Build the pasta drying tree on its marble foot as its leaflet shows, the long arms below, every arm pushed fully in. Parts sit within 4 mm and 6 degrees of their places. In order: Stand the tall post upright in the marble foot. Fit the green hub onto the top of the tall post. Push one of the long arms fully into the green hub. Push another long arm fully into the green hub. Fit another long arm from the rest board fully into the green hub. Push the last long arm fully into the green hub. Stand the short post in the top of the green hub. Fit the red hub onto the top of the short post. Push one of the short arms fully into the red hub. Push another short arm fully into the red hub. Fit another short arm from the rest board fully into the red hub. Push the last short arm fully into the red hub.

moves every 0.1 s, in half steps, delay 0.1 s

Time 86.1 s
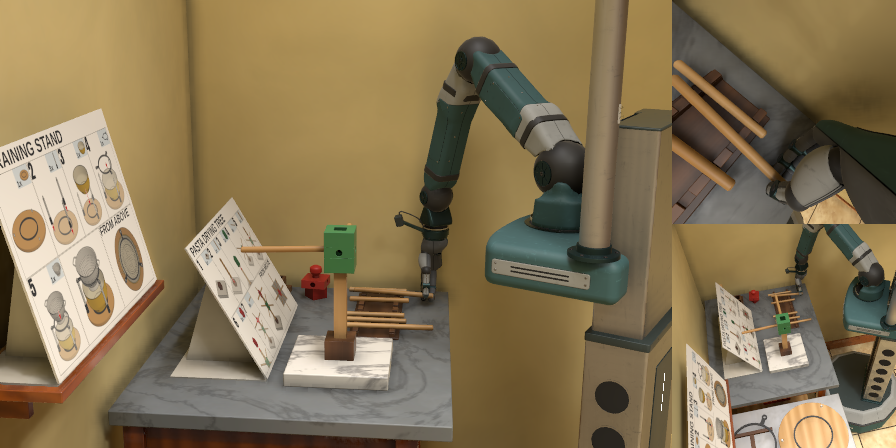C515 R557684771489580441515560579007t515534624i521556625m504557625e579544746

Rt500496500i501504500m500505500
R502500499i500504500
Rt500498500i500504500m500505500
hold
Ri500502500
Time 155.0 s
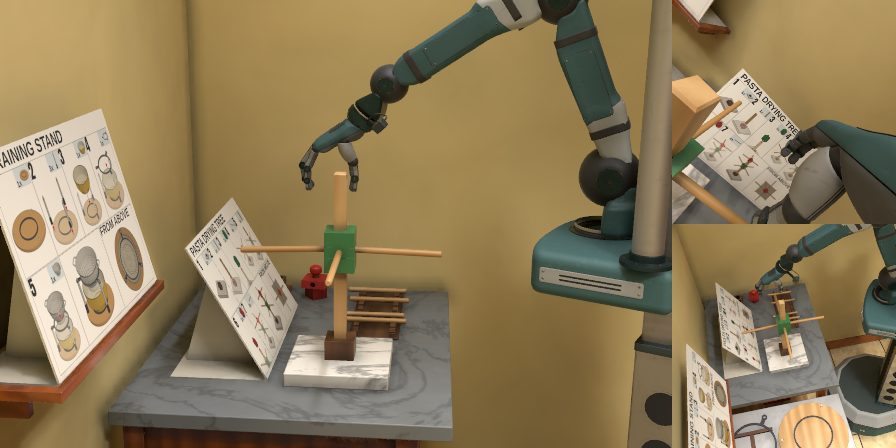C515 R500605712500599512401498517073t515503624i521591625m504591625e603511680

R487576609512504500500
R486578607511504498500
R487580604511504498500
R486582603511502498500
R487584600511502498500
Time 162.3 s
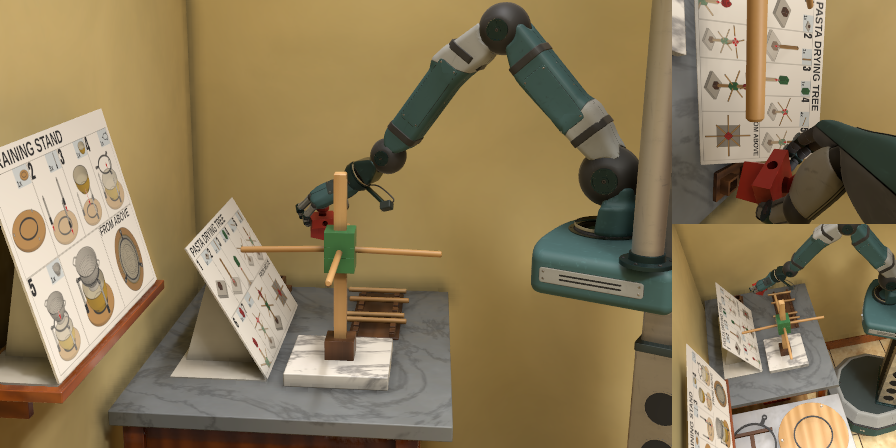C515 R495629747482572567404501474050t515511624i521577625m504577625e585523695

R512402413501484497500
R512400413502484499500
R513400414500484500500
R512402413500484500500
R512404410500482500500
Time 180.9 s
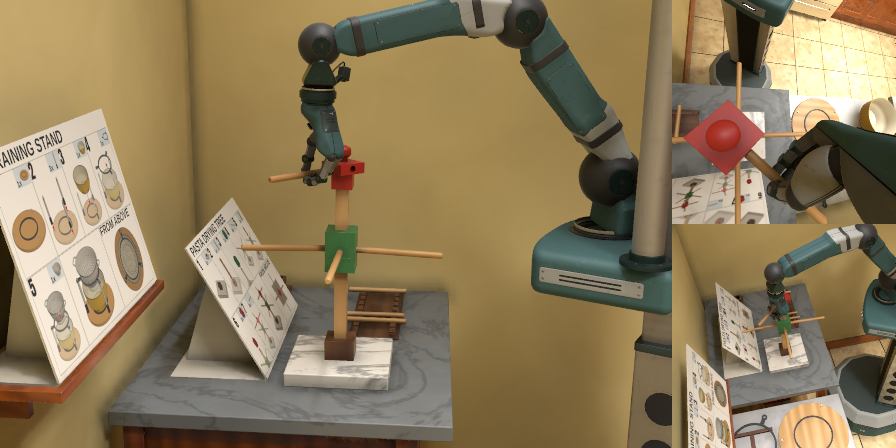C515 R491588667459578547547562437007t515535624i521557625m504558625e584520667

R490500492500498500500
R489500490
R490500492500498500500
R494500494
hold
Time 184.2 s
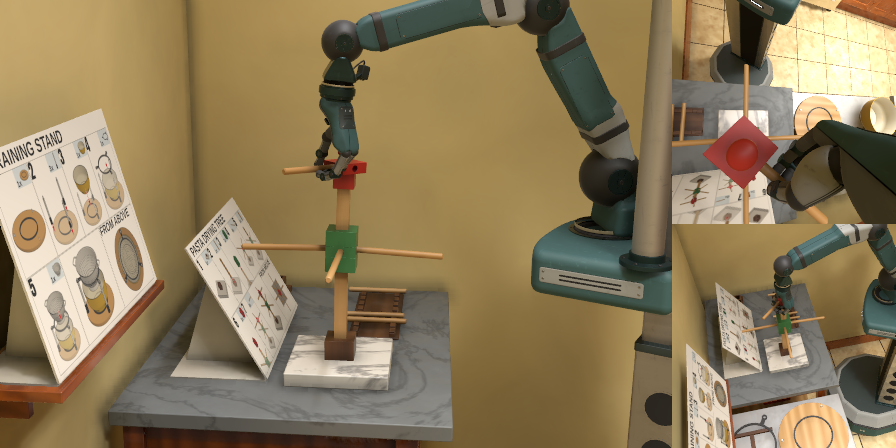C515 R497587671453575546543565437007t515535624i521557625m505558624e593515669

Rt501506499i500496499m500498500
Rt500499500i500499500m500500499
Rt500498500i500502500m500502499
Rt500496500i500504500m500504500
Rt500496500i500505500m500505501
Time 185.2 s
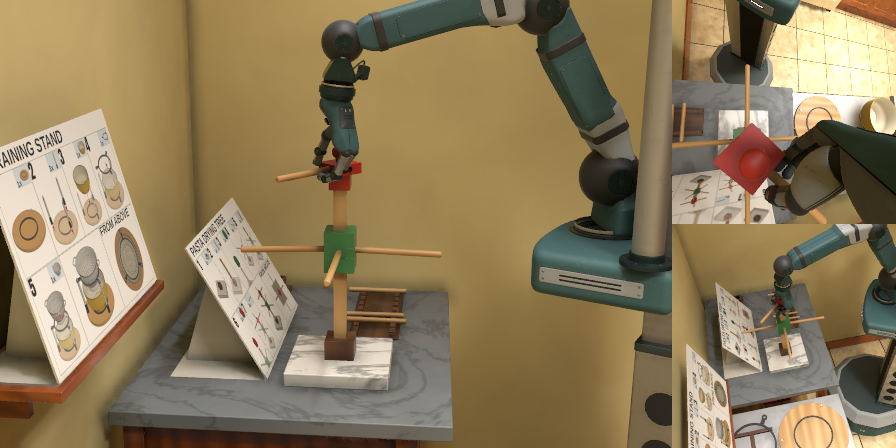C515 R497587671454575546543565437019t515530624i521564625m504564625e594515669

R536450482500494500500
R559444485500494500500
R579464505501494497500
R591502533
R585540558501504494500
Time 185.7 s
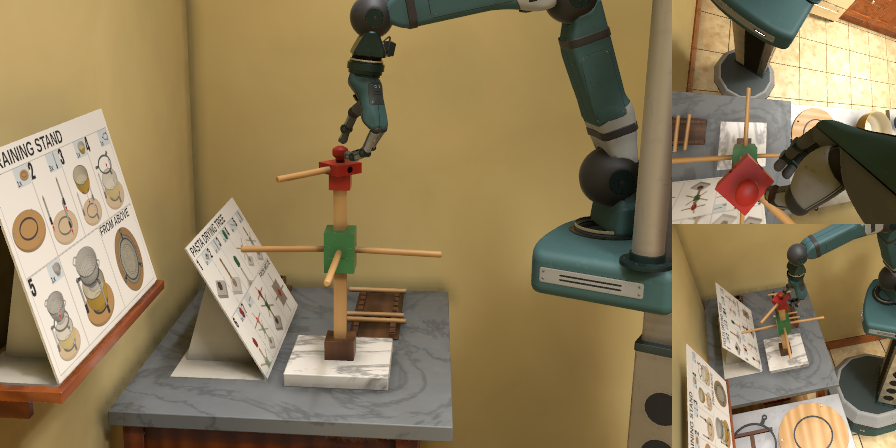C515 R511576670451575544546565440020t515529624i521564625m504565626e607509669

R570568572501508494500
R553586578501512494500
R542592580500514493500
R537592583500516493500
R530592587500520496500
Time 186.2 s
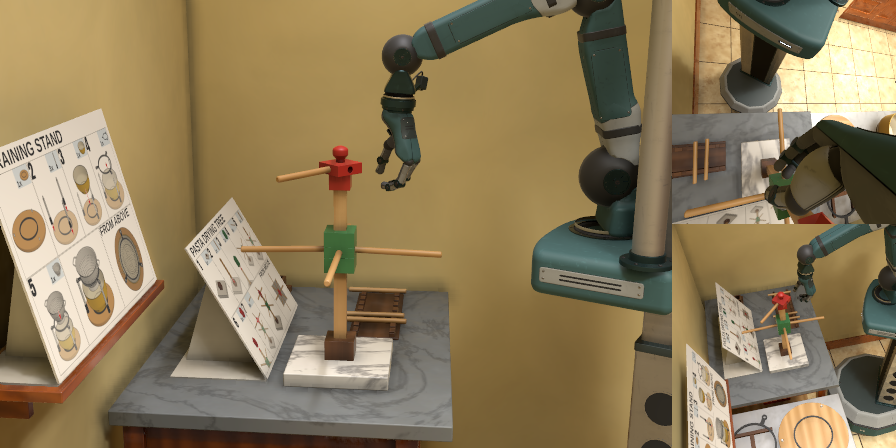C515 R528597690459577549543564436020t515529624i521564626m504565626e617507672

R523592590501524497500
R517590593499524498500
R512588596499526498500
R506586597499528498500
R503586599499528498500
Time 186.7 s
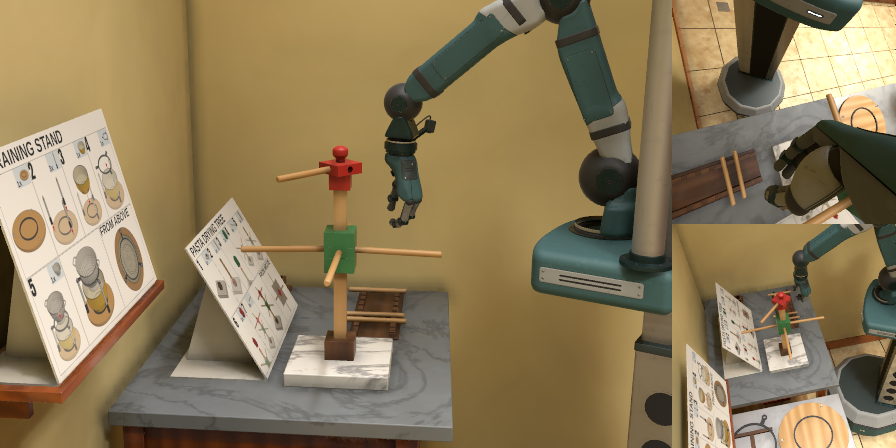C515 R534621715474578556529562427020t515529624i521564626m504565626e605510680

R499584602499528498500
R499584602499528498500
R498584603500526500500
R498586603500526500500
R499584602500524500500
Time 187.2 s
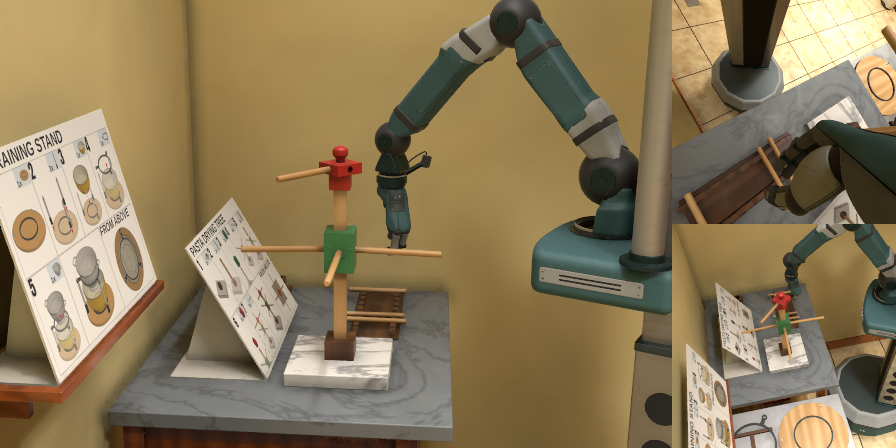C515 R535644743490579560511561421020t515529624i521564626m504565626e588522697

R498584600500522500500
R497586601500522500500
R499582597500522500500
R498572588500518500500
R498558569501514502500
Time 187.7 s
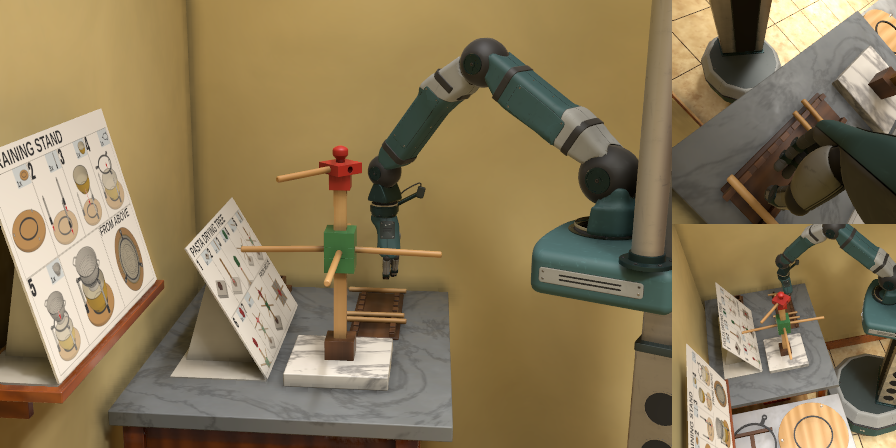C515 R535667769504580560496560420020t515529624i521564626m504565626e578543718

R497542549501508502500
R497524530501504502500
R498510513
hold
hold
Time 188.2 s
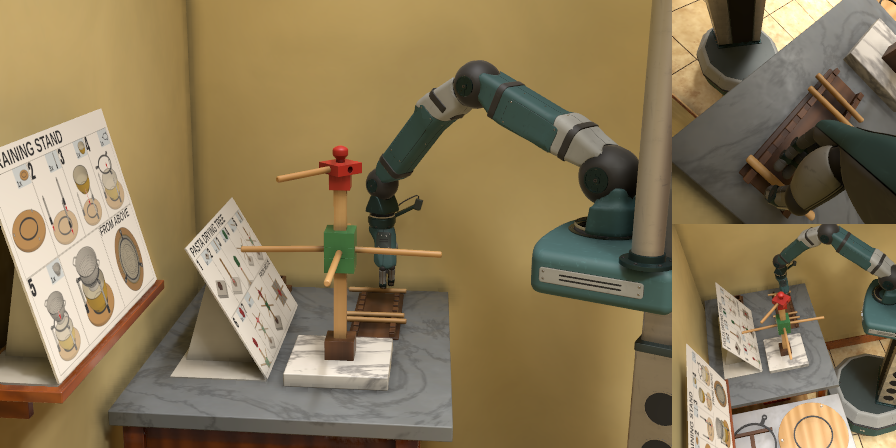C515 R535675779507580560491560421020t515529624i521564626m504565626e576555725

R498518501i500499500m500499500
R498536501
R498536504
R499526506500502500500
R501520509
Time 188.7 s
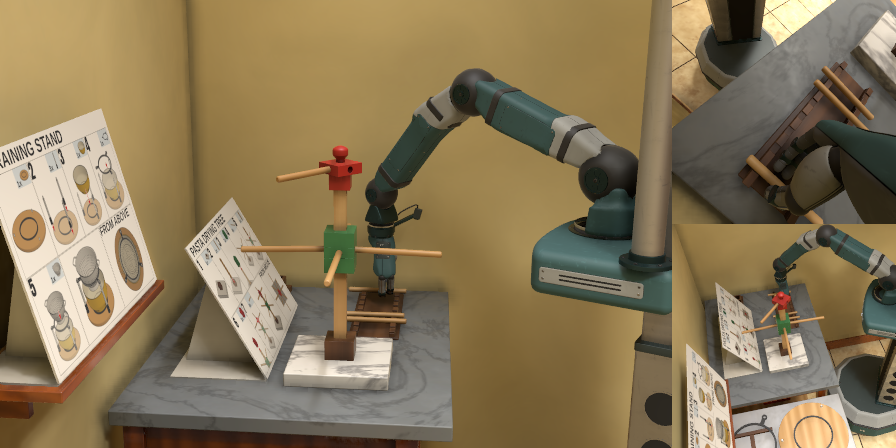C515 R535681779507580560491560421019t515529624i521563625m504564626e575559727

R501516509
R500508507
hold
hold
Rt500505500i500495500m500496500
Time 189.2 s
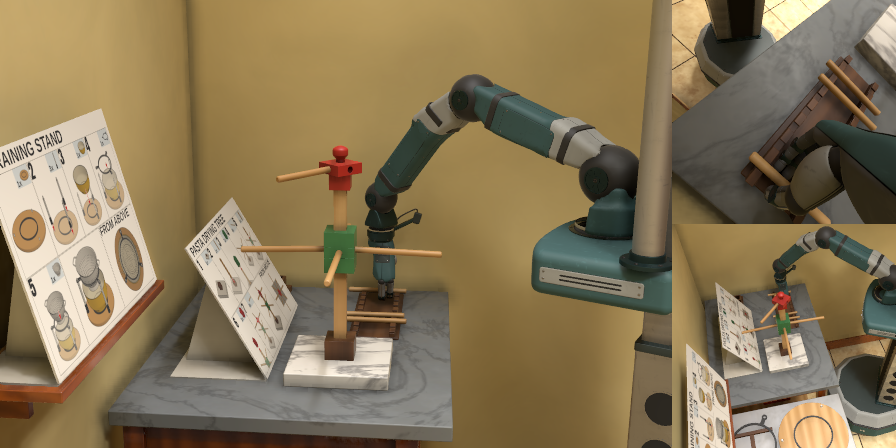C515 R535683781508580560490560421019t515529624i521563625m504563625e574562728

hold
Rt500505500i500494500m500495500
Rt500504500i500494500m500495500
Rt501500500i500498500m500499500
Rt501506498i500497498m500499499
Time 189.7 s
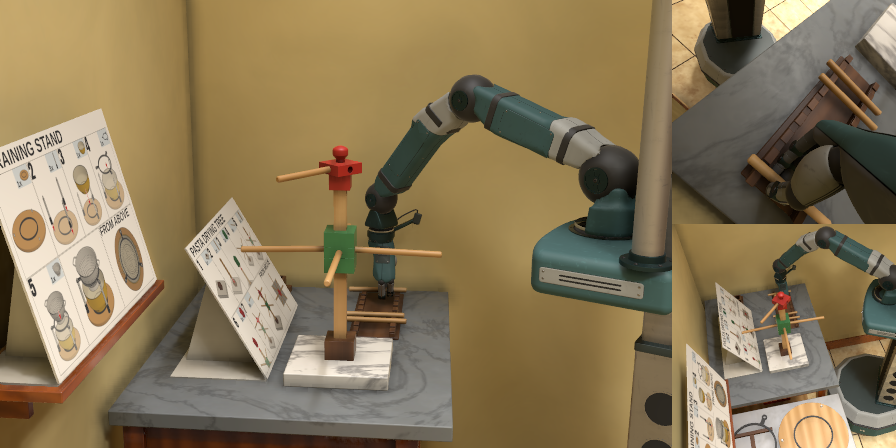C515 R535684781508580560490560421009t515533625i521557626m504558626e574562728

Rt501511496i500494497m500498498
Rt501514496i500492497m500496498
R500496500t501512496
R499474498500502500500t501512496i499491497
R498450497
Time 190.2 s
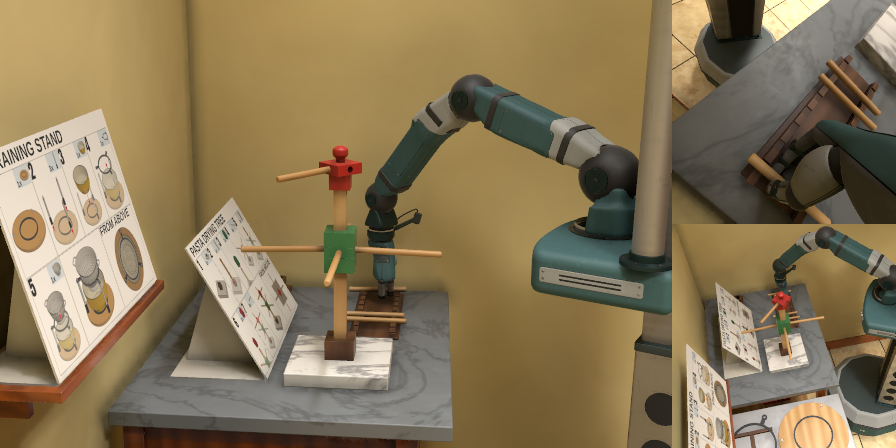C515 R535683781508580560490560421007t515535624i521557625m504558625e574562728

R491434485500506500500m500495498
R479426470500510500500
R466418453500516500500
R453410440500522500500
R449408433500526500500
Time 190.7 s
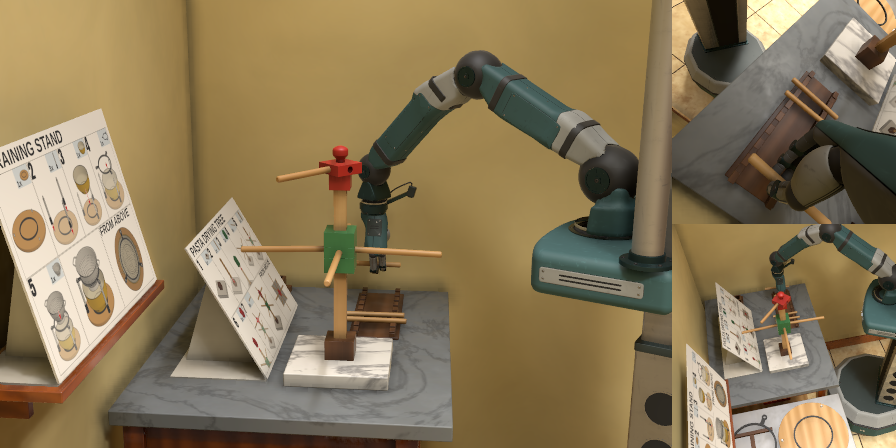C515 R529663773513580559482560422007t515535624i521557625m504558625e576549721

R448408431500528500500
R450406430499528498500
R450406430499526498500
R449408428500526500500
R448408427500526500500
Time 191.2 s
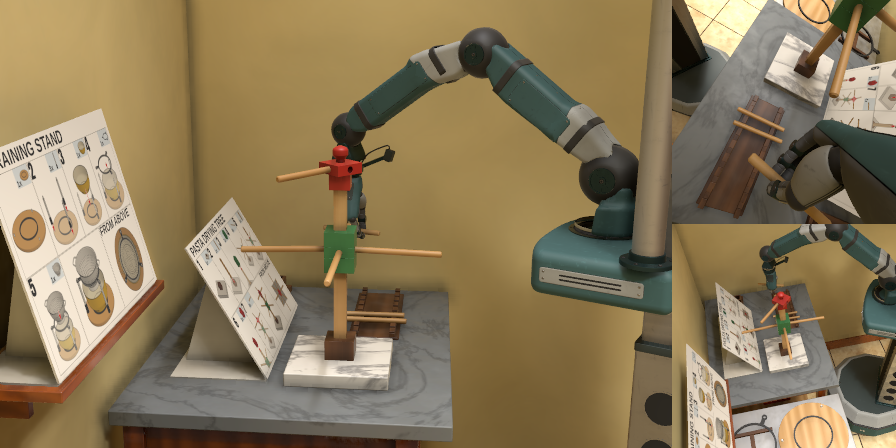C515 R516637753527580554463560429007t515535624i521557625m504558625e575537707

R450410423500524500500
R453414421500524500500
R454418418500522500500
R455420415499520498500
R457422411499520498500
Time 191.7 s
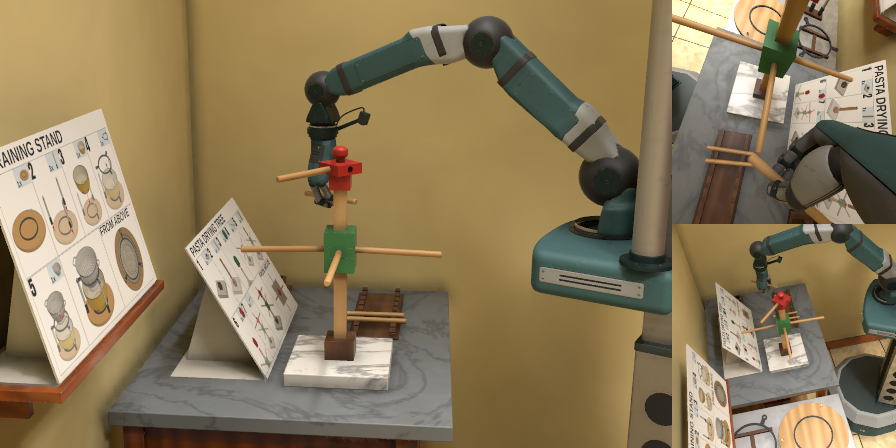C515 R503614731538580546448560439007t515535624i521557625m504558625e575531695

R458424409500520500500
R458426409500518500500
R460430409500516500500
R468438418500514500500
R477450429500512500500
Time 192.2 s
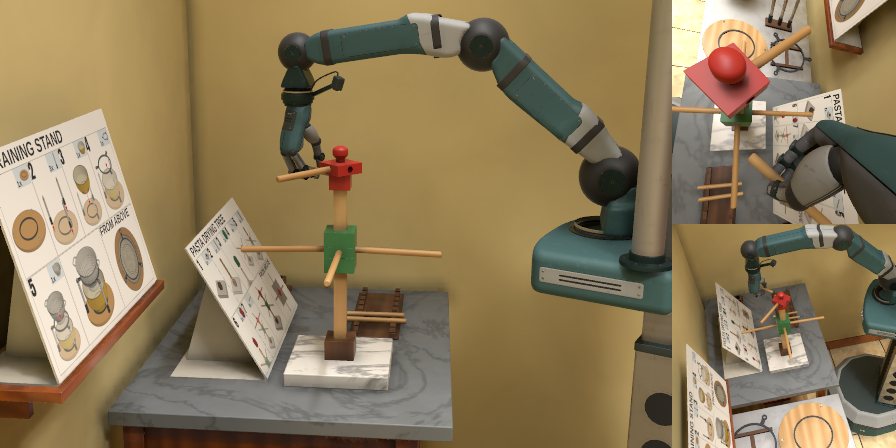C515 R491592704546580539438560449007t515535624i521557625m504558625e570532683

R494470445
R506488461
R509496480
R504498495
hold
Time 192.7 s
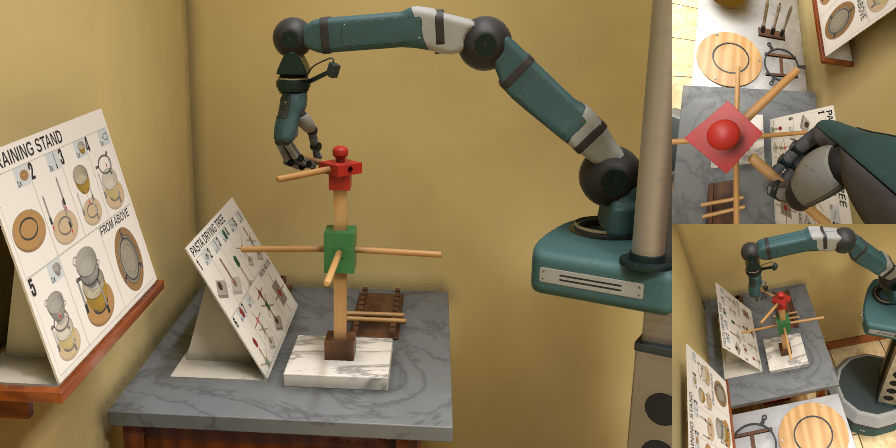C515 R491587695547580537437560451007t515535624i521557625m504558625e571531680

hold
R502500496
R505500492499498503500
R505498490
R508498490
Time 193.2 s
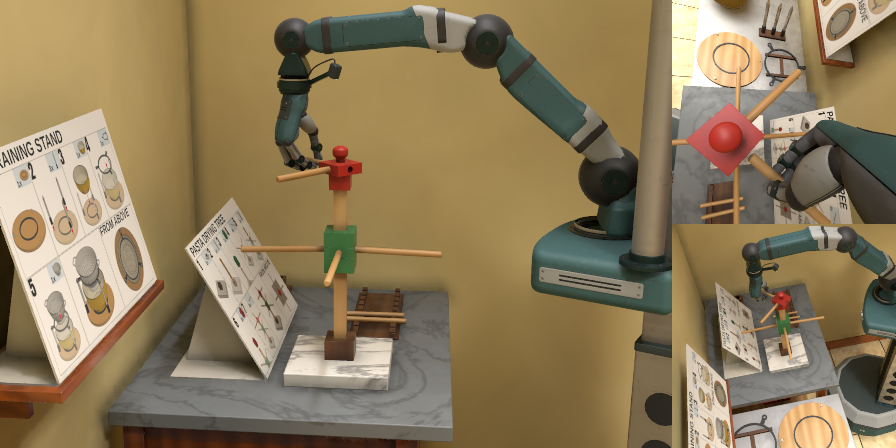C515 R492588694546580538437559450007t515535624i521557625m504558625e572530679

R508500490500500500500
R507500493
R504500495
hold
hold
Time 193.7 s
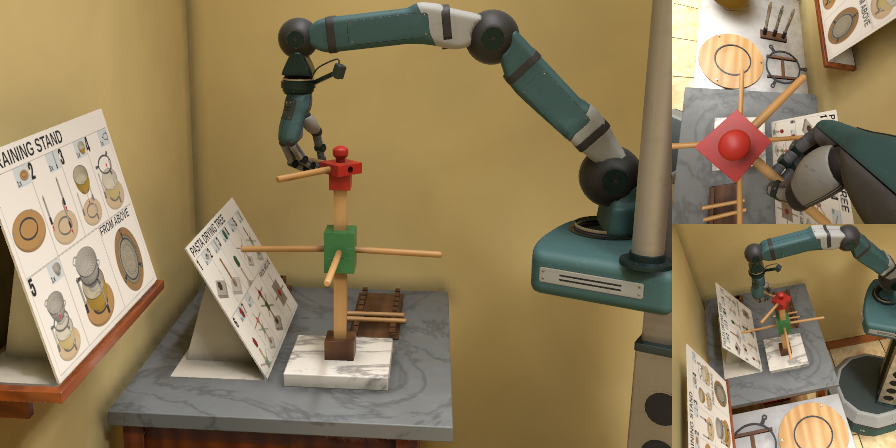C515 R493588691546580538437559450007t515535624i521557625m504558625e574528678

hold
R507498493499500503500
R515496486501500506500
R517494482501500509500
R516496483501500509500
R514498484500500507500
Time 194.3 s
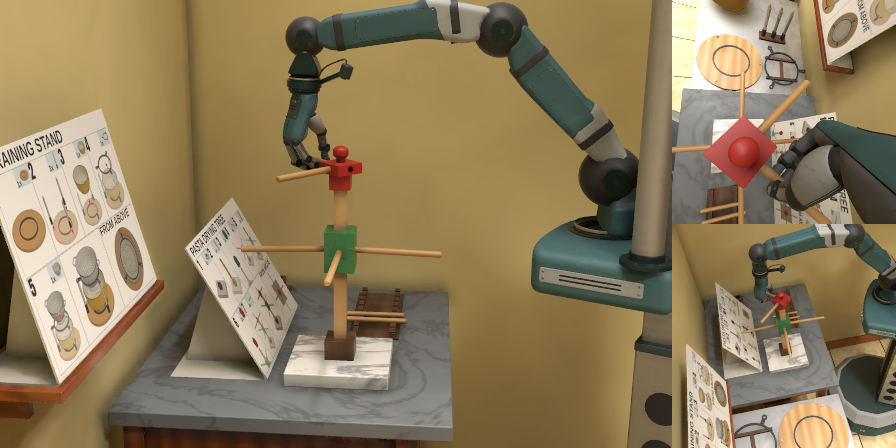C515 R496587689543582538434557451007t515535624i521557625m504558625e578524677

R514498484500500504500
R510498489499500503500
hold
hold
Rt500509498i500494498m500497499
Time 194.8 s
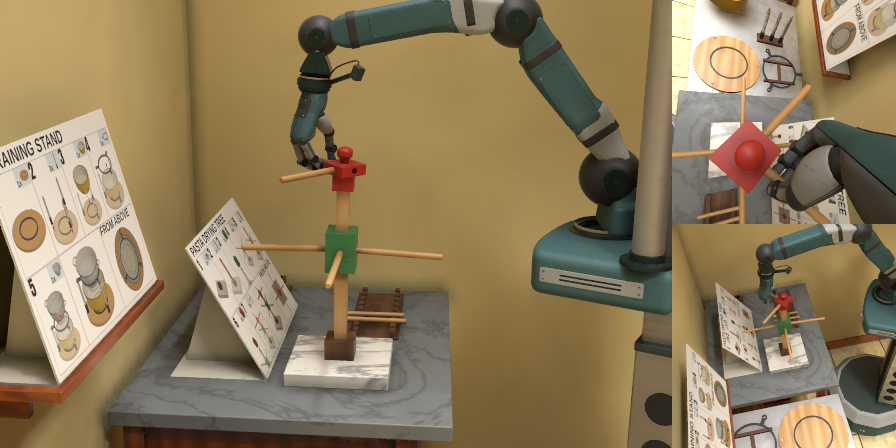C515 R498587686539584538432554451007t515535624i520557625m504558625e583520675

Rt500503499i500498499m500499499
Rt500499500i500501500m500501500
Rt500497500i500503500m500503500
Rt500495500i500505500m500505500
Rt501495500i500507500m500505500
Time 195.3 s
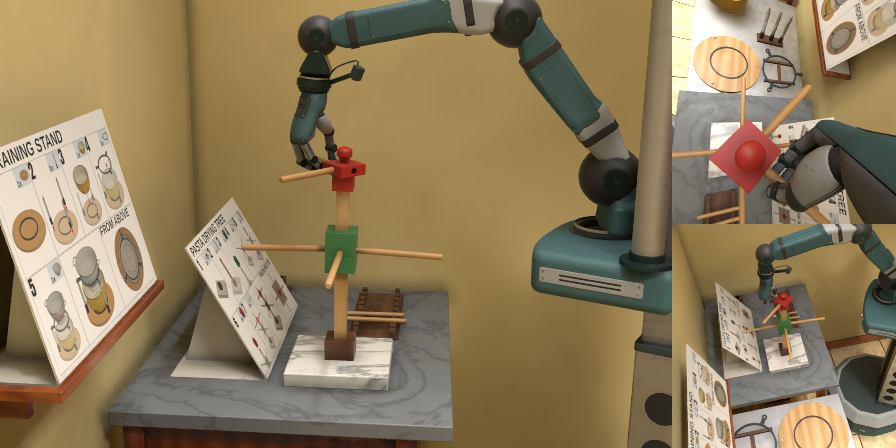C515 R498587686539584538432554451011t514533624i521559626m504559625e583520675

Rt501498500i500504500
hold
R500496500
R493476493
R486456490500502500500
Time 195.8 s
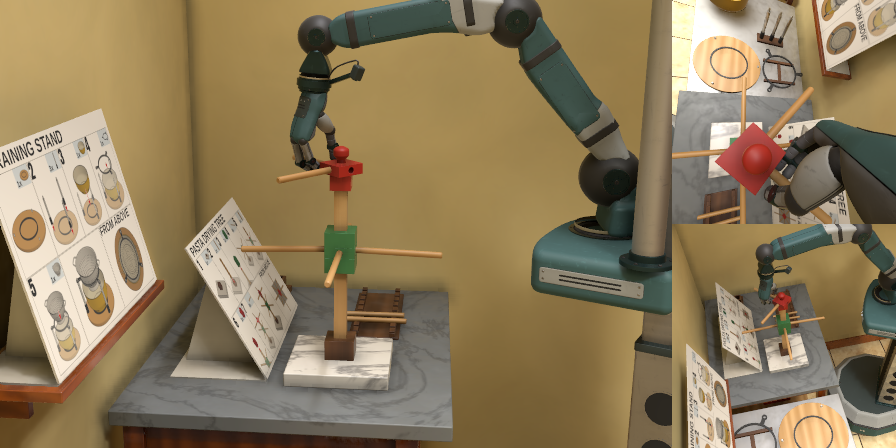C515 R498586686539584538432554451020t515529624i521564625m504564625e583520675

R493450511498516501500
R505454539497536499500
R517468562497552499500
R526486576496560500500
R530504578496562500500
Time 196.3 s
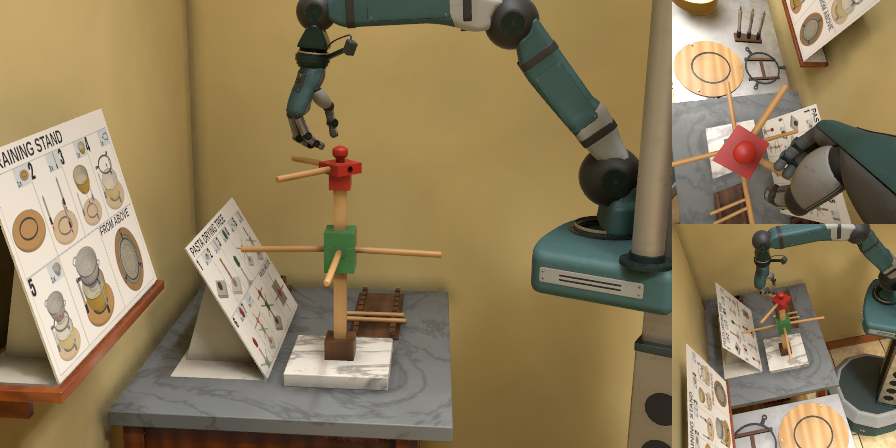C515 R498575692547584526422554468020t515529624i521564625m504564625e583521678

R531522577494562499500
R535542575496564498500
R535560572496564498500
R536576569497562499500
R537588567497562499500
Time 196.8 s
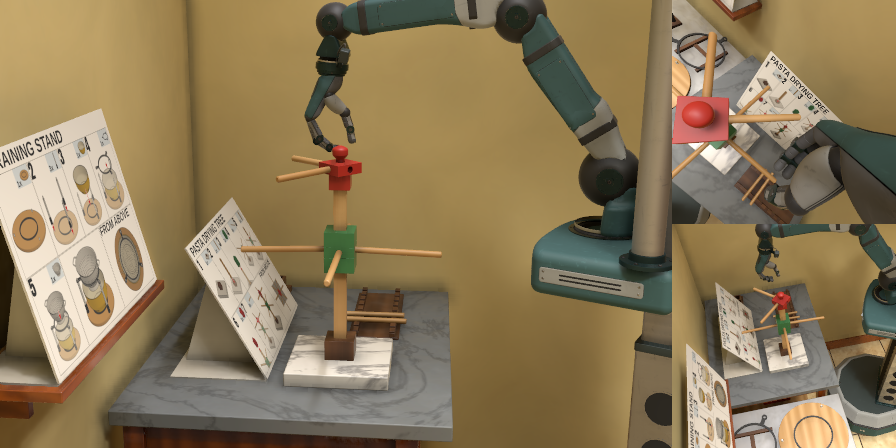C515 R507583711554584491418554516020t515529624i521564625m504564625e588519686

R537600564497562499500
R536608562497562499500
R534612559497560499500
R531614554497560499500
R528618549497558499500
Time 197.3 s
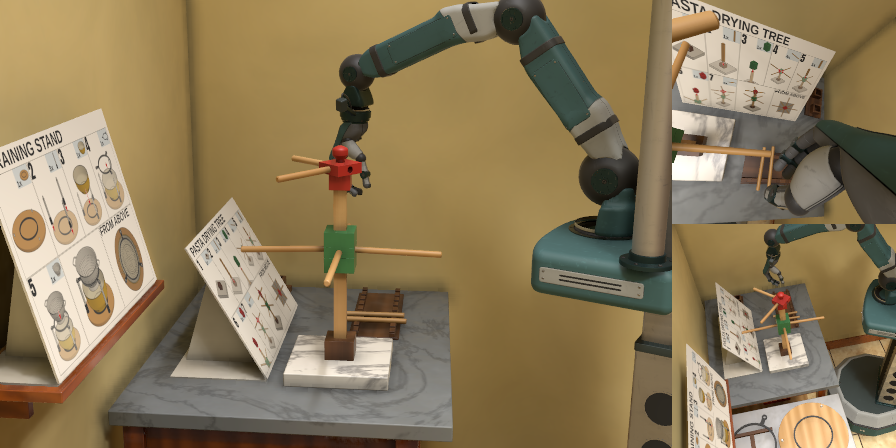C515 R516611727540582460441557557020t515529624i521564625m504564625e589521694

R525620544497556499500
R519622538498552501500
R513624532500550500500
R508626528499548498500
R506624525499546498500
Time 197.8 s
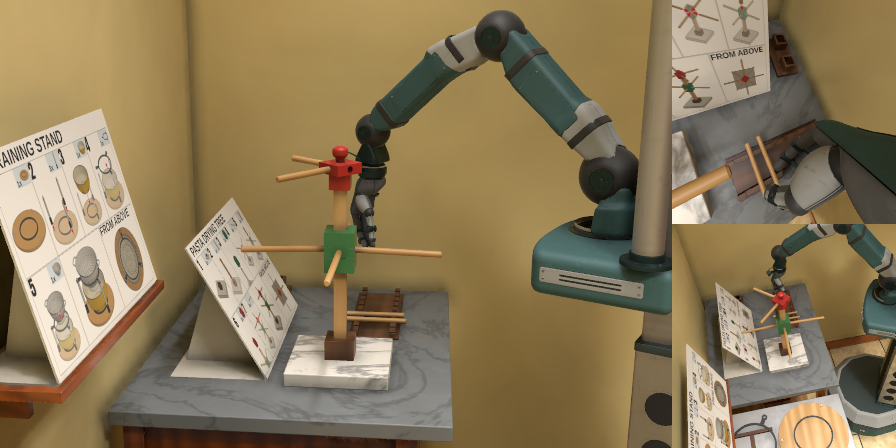C515 R521644738515581443478559578020t515530624i521564625m504564625e581531706

R504614521500542500500
R503598517500536500500
R502572511500526500500
R501548506501516502500
R499524503501508502500
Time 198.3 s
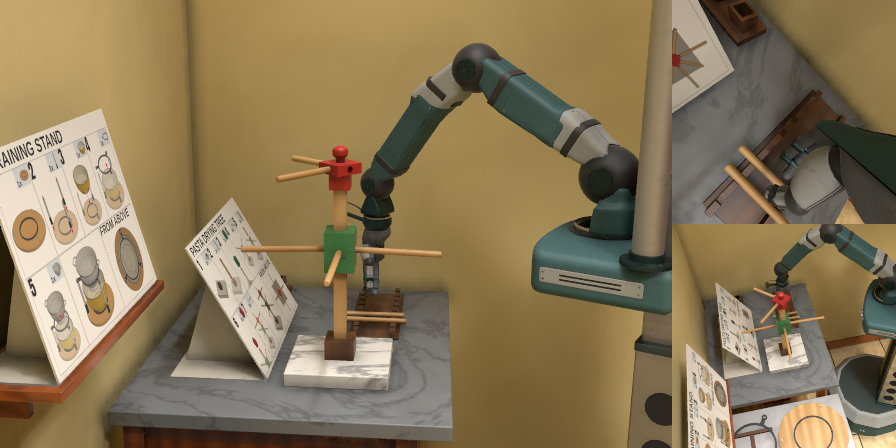C515 R522672743495580440508560579020t515530624i521564625m504564625e573546715

hold
hold
hold
R502518499i500499500m500499500
R501536497500498500500
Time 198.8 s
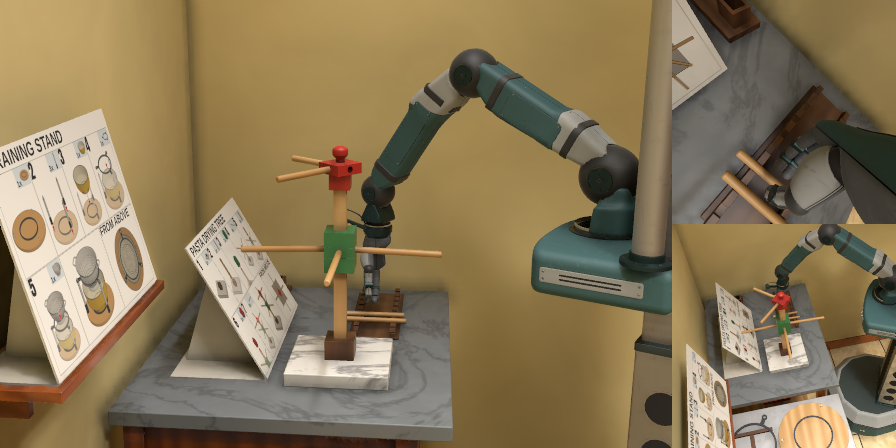C515 R522675743492580440510560579020t515530624i521564625m504564625e572548716

R500536496
R500528493500498500500
R499520491
R498516489500498500500
hold
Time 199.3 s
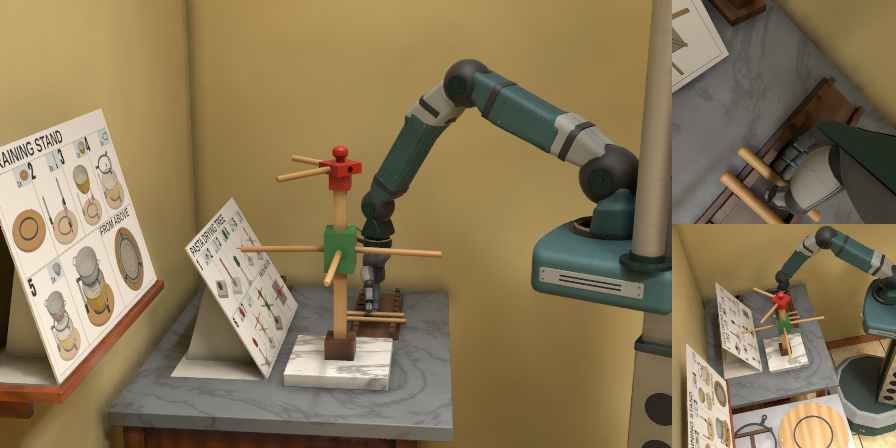C515 R522683741493580440509560579019t515529624i521563625m504563625e570553717

hold
R501504497m500502501
hold
Rt500505500i500495500m500497501
Rm500496501
Rt500505500i500494500m500496500
Rt500504500i500494500m500495500
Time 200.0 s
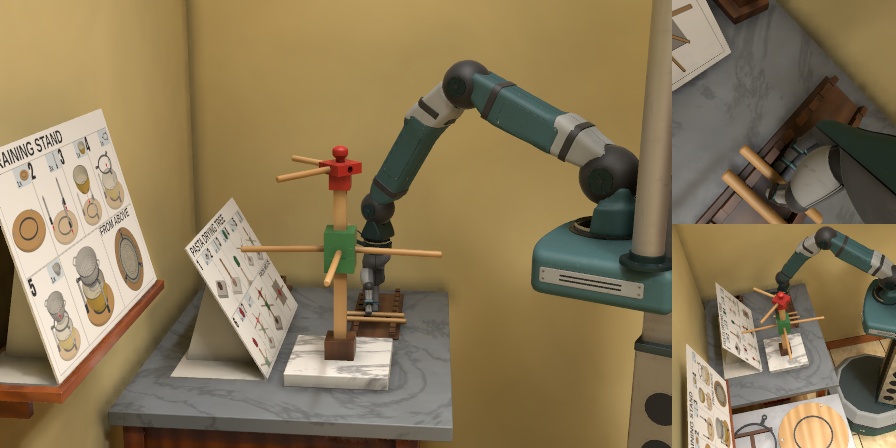C515 R522684741494580440509560579012t515533624i521560626m504559625e569554717

Rt500501500i500499500m500499500
Rt500505498i500497498m500498499
Rt501511496i500494497m500497498
Rt501514496i500492497m500496498
R500494500
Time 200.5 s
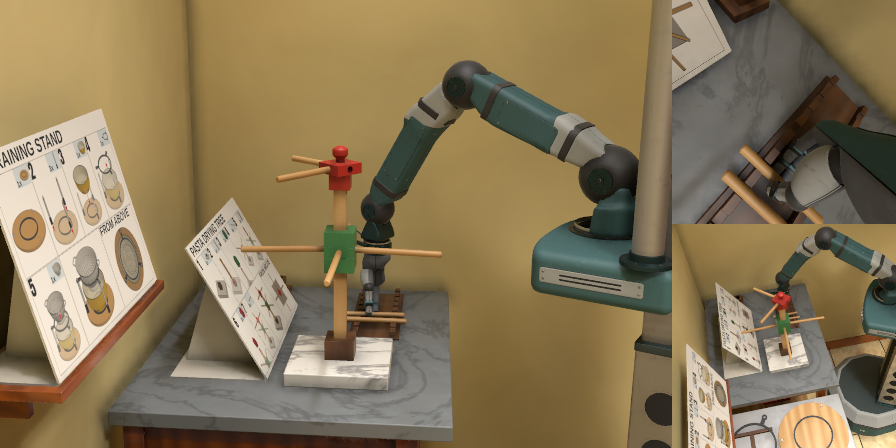C515 R522684741494580440509560579008t515535624i521557625m504557625e569554717

R500474500m500495498
R502450499t501512496i499492497
R506434491500496500500
R513422480500492500500
R521410466500488500500
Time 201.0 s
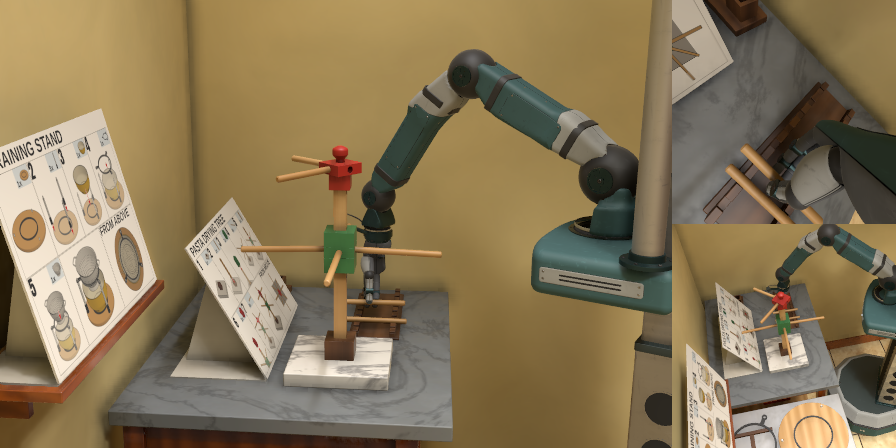C515 R522674740494580440508560580007t516535624i521557625m504557625e572547715

R528400454500482500500
R529394449499480498500
R523390446499478498500
R517390445499474498500
R510388444499472498500
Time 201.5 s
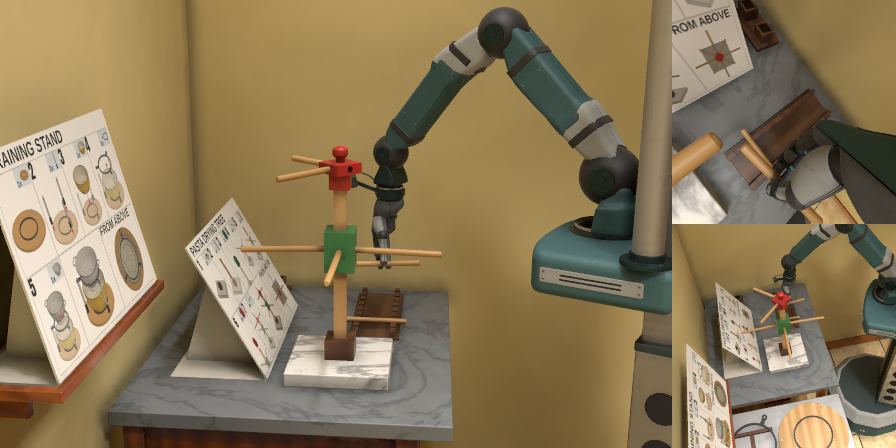C515 R529647728503580440495560580007t516535624i521557625m503557625e585526701

R500388443499472498500
R496388444499470498500
R491388444499468498500
R489386444499468498500
R486388443499468498500
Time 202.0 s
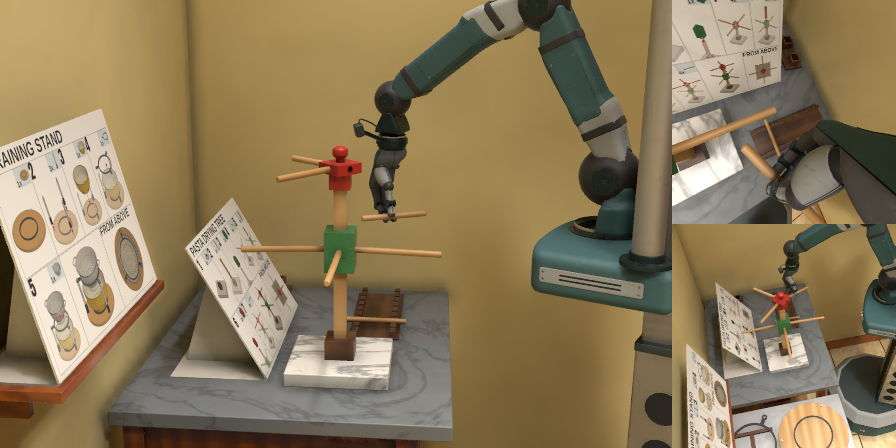C515 R530617713519580444473559576007t516535624i521557625m503557625e600513687

R484392444499468498500
R482404448499470498500
R480422453499474498500
R477452463499482498500
R476478473500488500500
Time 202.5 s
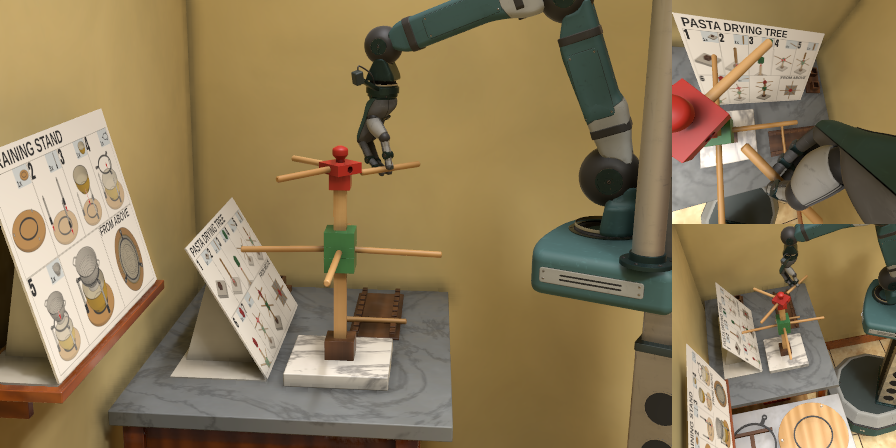C515 R527590698534580451454560566007t516535624i521557625m504557625e607510679

R484494486500494500500
hold
R500500500
hold
R497500499500498500500
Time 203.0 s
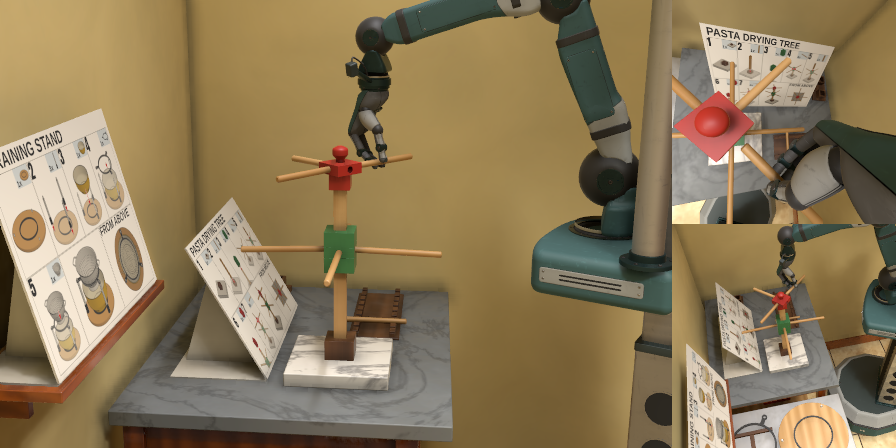C515 R524588695537580453450560563007t516535624i521557625m504557625e605510679

R494498499500492504500t500512496
R492498498504488510500
R494498499503490508500
R497498499
R493500497
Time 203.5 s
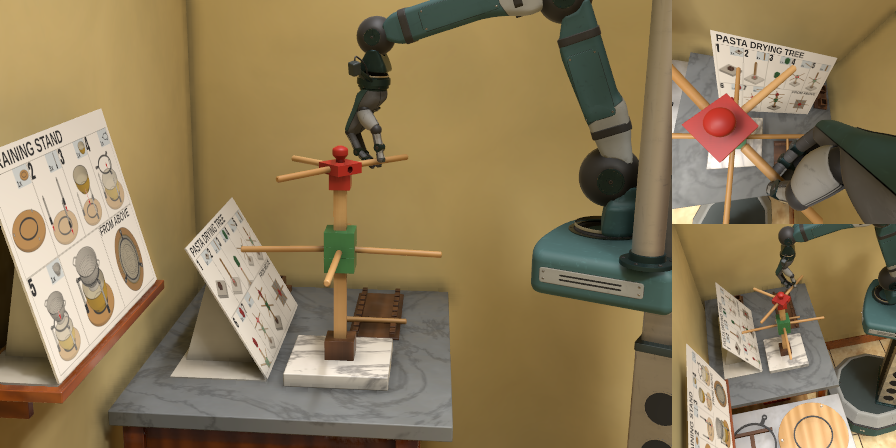C515 R522587694536582457443557560007t515535624i521557625m503557625e606510678

R491500494
R490500492
R490500492
hold
R499500498
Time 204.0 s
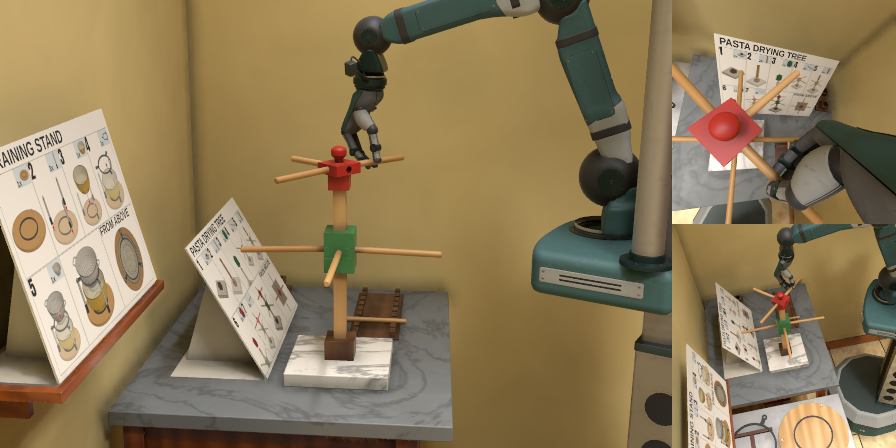C515 R520587693536582457443556560007t515535624i521557625m503557625e605510678

hold
hold
R491500494498502497500
R484498489497502492500
R480498487497502492500
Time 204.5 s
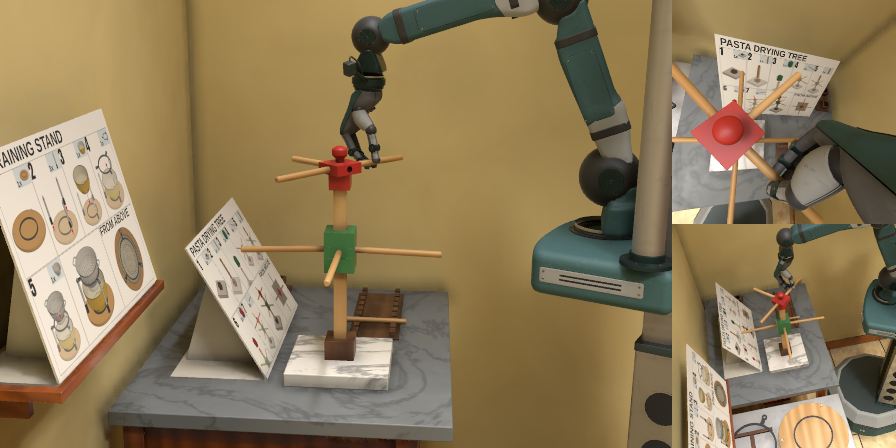C515 R519587692537582456444557560007t515535624i521557625m503557625e603511678

R482498486497502492500
R484496486497502492500
R485498488497500492500
R490500495
hold
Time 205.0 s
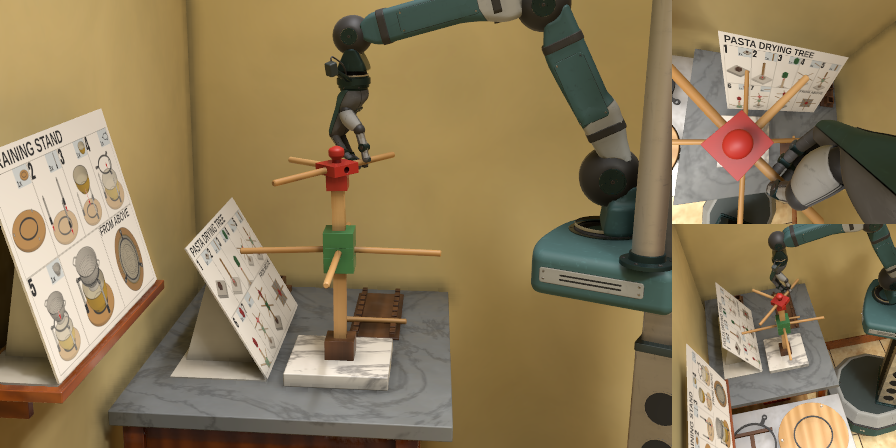C515 R515587688543578454450563560007t515535624i521557625m503557625e596514679

hold
hold
Rt500509497i500494498m501496498
Rt500503499i500498499m500499499
R502500499500502500500t500499500i500501500m500501500
Rt500497500i500503500m500503500
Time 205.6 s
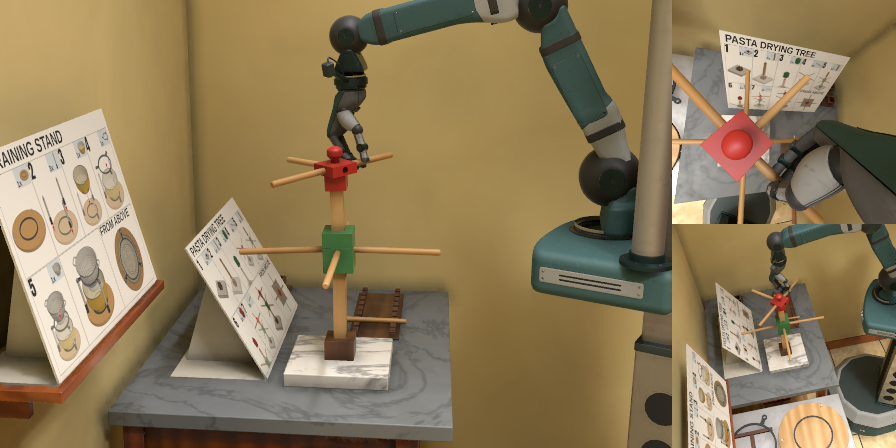C515 R514586688543578454450563559008t515534624i521558625m504557625e595514679

Rt500495500i500505500m500505500
hold
Rt500498500m500504500
hold
R498496501
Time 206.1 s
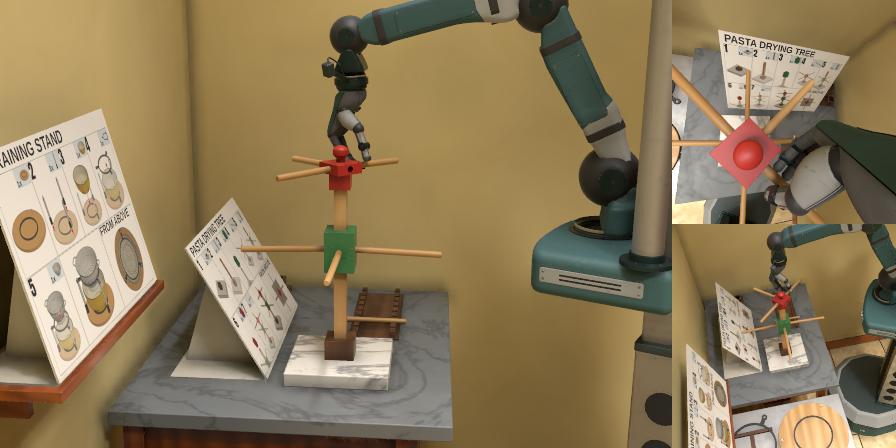C515 R514587688543578454450563560018t515529624i521563625m504563625e595514679

R490476511i500501500
R484464524500506500500
R491488546500516500500
R502524564500526500500
R517560577501534502500
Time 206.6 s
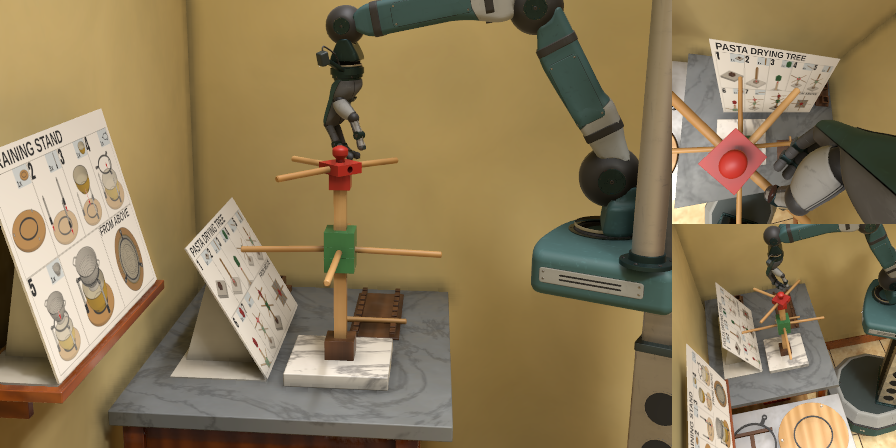C515 R512582693540578452454563563020t515529624i521564625m504564625e594515681

R524586581501538502500
R527596582501540502500
R526600580502540503500
R525604574502538503500
R524610565502534503500
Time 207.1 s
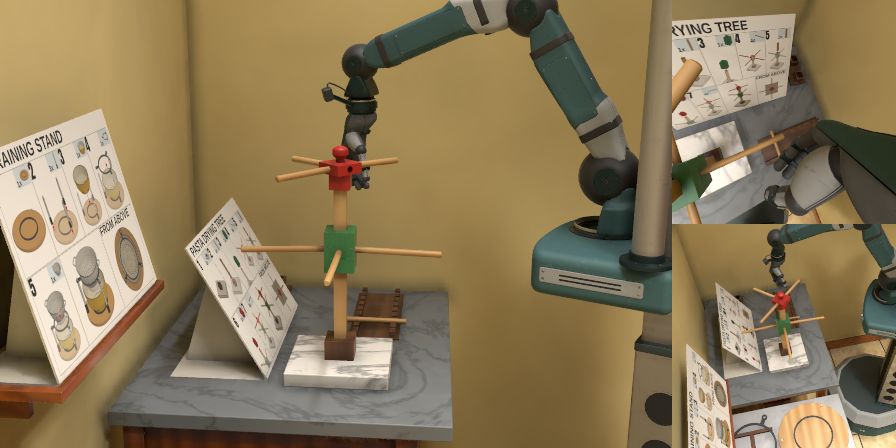C515 R517604715520579442478562575020t515529624i521564625m504564625e593517689

R520616558501532502500
R514620550501530502500
R511624540502526503500
R507626531502522503500
R502628522501518502500
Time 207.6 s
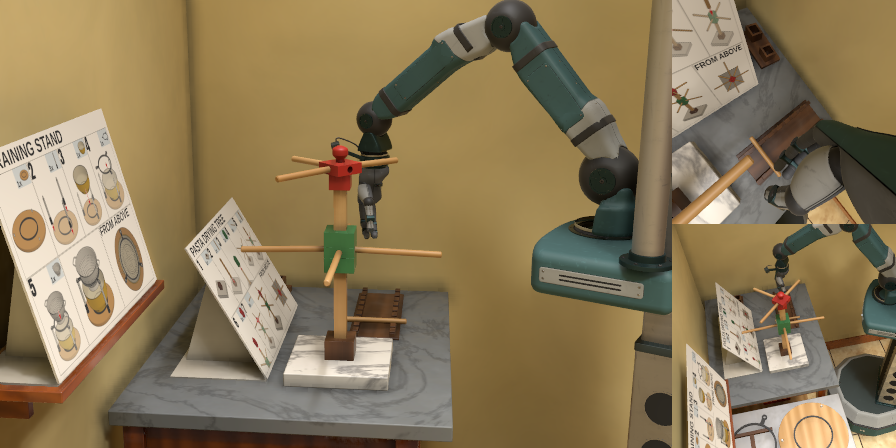C515 R521636730502579439500561579020t515529624i521564625m504564625e585525700

R500628514501516502500
R498618508501514502500
R499602506501512502500
R499576503501510502500
R499550503501506502500
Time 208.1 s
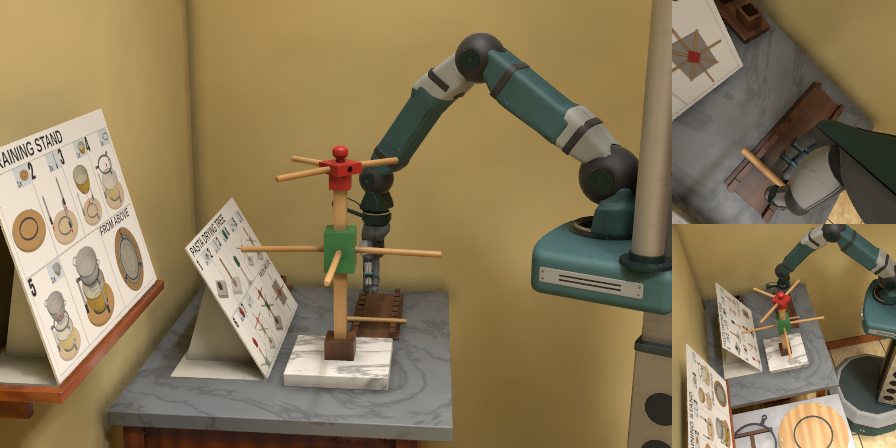C515 R521668734493580440511561579020t515529624i521564625m504564625e573542710

R500524500
R500508500
hold
hold
R498518501
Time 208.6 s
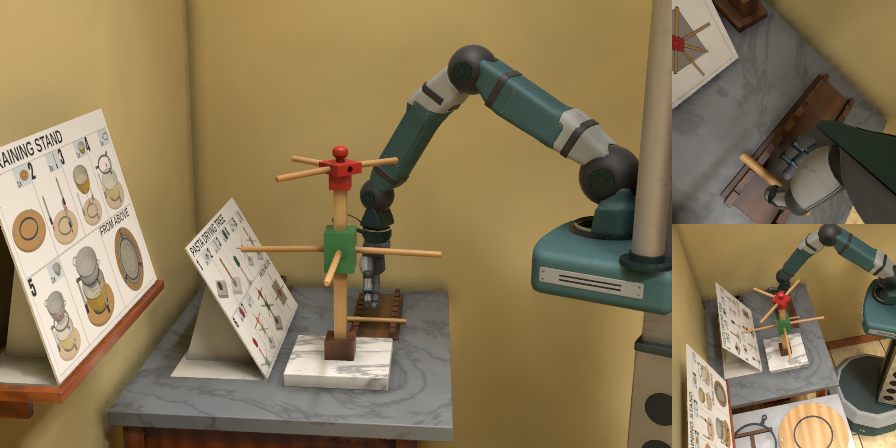C515 R521675734491580440513560579020t515529624i521564625m504564625e571546712

R497534499
R495534496501498502500
R497528492
R498520489500498500500
R498516489500498500500
